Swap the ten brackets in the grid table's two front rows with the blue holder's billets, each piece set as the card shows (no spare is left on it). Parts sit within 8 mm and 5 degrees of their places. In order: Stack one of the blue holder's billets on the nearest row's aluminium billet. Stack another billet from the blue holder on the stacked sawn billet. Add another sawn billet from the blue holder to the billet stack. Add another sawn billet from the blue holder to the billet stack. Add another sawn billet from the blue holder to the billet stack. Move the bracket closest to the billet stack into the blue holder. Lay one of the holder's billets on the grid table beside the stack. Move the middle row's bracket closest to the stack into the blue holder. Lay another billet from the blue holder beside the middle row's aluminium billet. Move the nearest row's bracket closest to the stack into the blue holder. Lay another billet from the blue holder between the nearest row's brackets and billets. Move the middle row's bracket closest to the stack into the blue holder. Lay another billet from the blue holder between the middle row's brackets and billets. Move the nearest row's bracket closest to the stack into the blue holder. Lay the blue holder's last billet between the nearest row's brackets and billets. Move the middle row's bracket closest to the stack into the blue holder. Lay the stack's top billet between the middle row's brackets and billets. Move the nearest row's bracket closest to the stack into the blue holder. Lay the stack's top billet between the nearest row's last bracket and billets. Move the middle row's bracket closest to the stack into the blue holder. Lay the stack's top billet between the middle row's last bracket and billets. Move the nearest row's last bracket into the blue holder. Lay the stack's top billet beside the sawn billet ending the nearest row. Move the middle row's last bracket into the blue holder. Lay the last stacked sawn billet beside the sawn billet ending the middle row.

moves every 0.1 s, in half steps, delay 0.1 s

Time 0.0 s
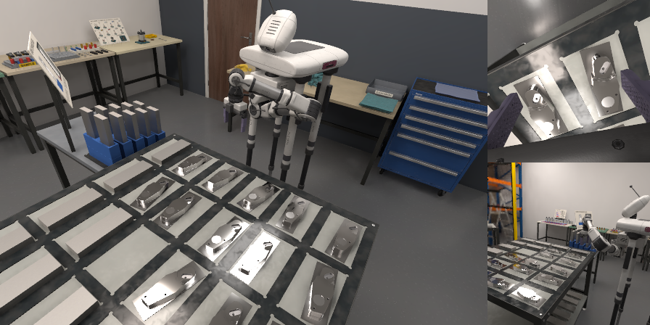C536 R496654537500600500568500427110e581627537

hold
R500494500
R500480500e500482500
R500464500e500464500
R500454500e500454500
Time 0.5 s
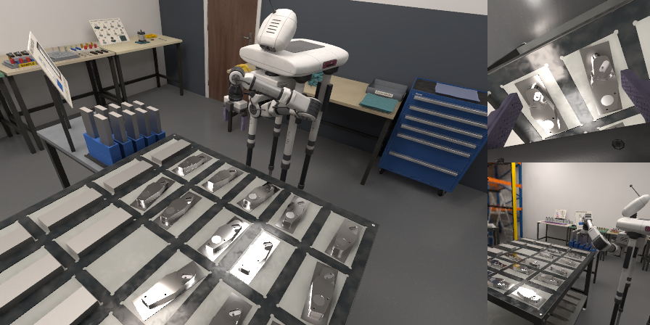C536 R496649537500600500568500427110e580623537

R500450500e500454500
R500452500e500456500
R500462500e500460500
R500478500e503470499
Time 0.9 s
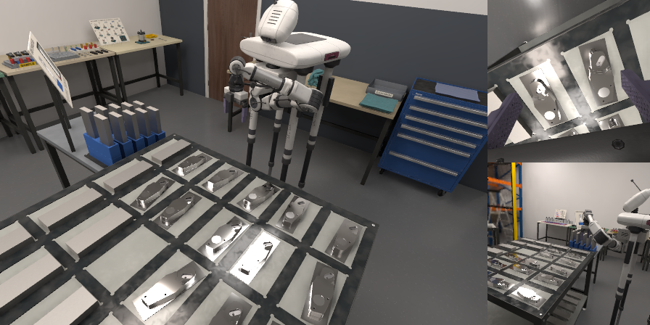C536 R496639537500600500568500427110e580613537

hold
hold
hold
hold
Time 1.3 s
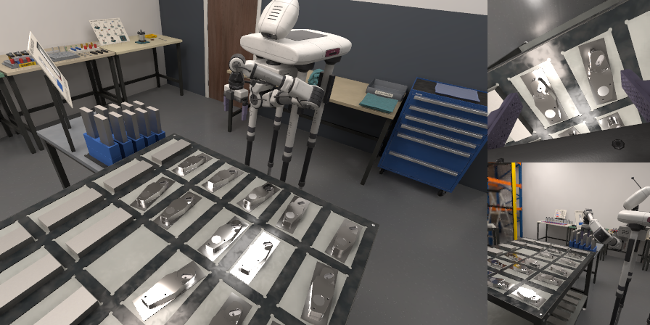C536 R496638537500600500568500427110e581612537

hold
B500499502
R500500500 B502494507
B504488514
B506482522
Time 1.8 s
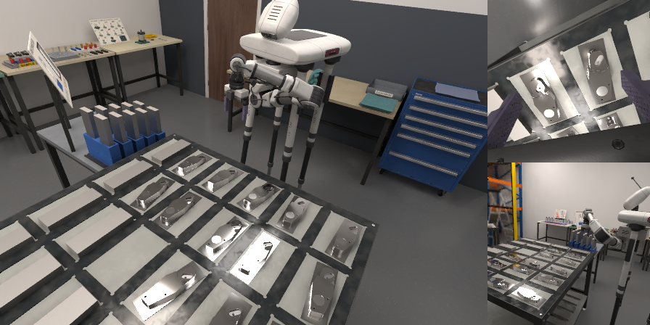C536 R497638536500600500570500428110e581612538

B509476529
B511471535
B512467540
B513464544
